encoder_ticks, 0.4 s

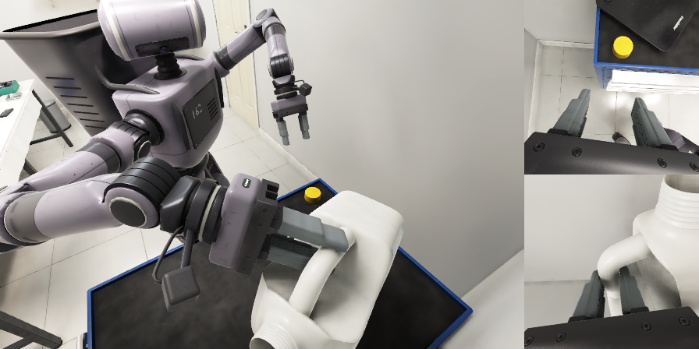R joints -24 102 43 90 -86 36 79, 567 -505 304, 95 6 -30, -26 -35 -90, 24. L joints 124 14 -110 96 -71 53 26, 461 -35 130, 29 -35 -89, -79 -62 -1, 58. Torso joints 391. Camera 547 -655 546, -23 71 -67, 96 26 -6
1773,3211,2537,3072,1064,2454,2944,24,3454,2209,796,3143,1244,2646,2345,58,391

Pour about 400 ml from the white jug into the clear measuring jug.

1779,3204,2540,3079,1059,2449,2955,0,3539,2409,814,3344,1266,2697,2347,58,392
